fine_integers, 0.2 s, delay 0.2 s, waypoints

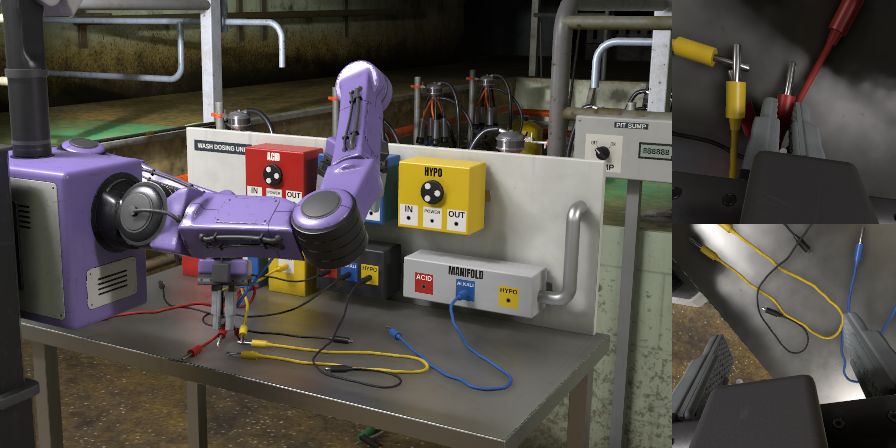R 384 -395 282, 9 19 -98, 91 -42 0, 94. L 363 -135 31, -25 -12 -96, -43 90 0, 13. Base. Camera -1001 -1210 610, 83 51 -22, 52 -86 0
38443,-39543,28216,-25452,-16205,-2653,9400,36298,-13456,3120,6319,-28004,876,1268,0,0,0

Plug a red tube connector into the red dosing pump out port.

38444,-39542,28211,-25456,-16209,-2649,9400,36272,-13434,4056,6342,-28018,894,0,36,0,13
